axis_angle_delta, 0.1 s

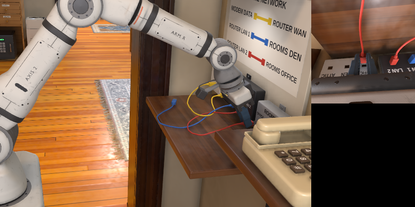R 736 -74 929, 46 -3 -89, 9 100 1, 14. Camera 154 -910 1370, 32 87 -38, 94 -32 5

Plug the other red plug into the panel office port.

position: 0.5 -0.1 0.0; rotation: -0.09 -0.98 -0.17 0.1; gripper: 0.0
